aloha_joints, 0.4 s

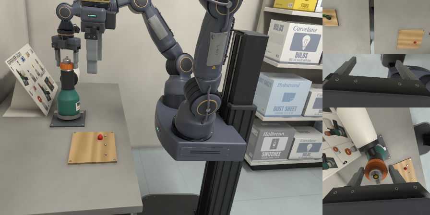R joints -17 41 -14 64 -11 78 115, 574 -176 267, 0 0 -100, -96 26 0, 68. L joints 6 6 -4 70 -20 100 -13, 397 392 435, 0 0 -100, 0 -100 0, 110. Torso joints 501. Base. Camera 334 1027 595, -15 -91 -39, -99 12 10
[0.098, 0.107, -0.066, 1.223, -0.343, 1.742, -0.234, 1.00, -0.304, 0.711, -0.236, 1.126, -0.198, 1.363, 2.003, 0.62, 0.501, 0.000, 0.000, 0.000]

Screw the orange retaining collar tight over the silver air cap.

[0.098, 0.107, -0.066, 1.223, -0.343, 1.742, -0.234, 1.00, -0.203, 0.703, -0.054, 1.124, -0.314, 1.380, 1.133, 0.62, 0.501, 0.000, 0.000, 0.000]
